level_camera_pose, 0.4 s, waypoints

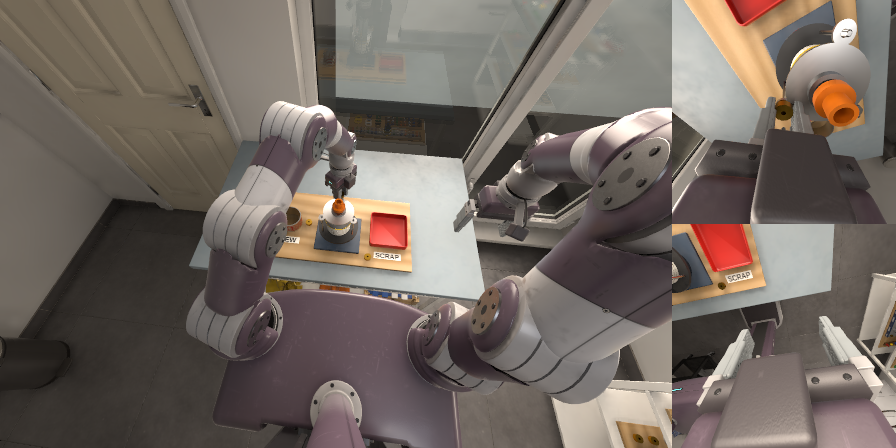R 339 515 284, 0 100 0, 99 0 -12, 94. L 15 686 506, 0 100 1, -68 1 -74, 25. Base. Head 7 60. Camera 878, 0 87 49, 100 0 0
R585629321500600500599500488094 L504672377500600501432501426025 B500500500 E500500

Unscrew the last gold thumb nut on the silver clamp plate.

L504672377500600501525501403000
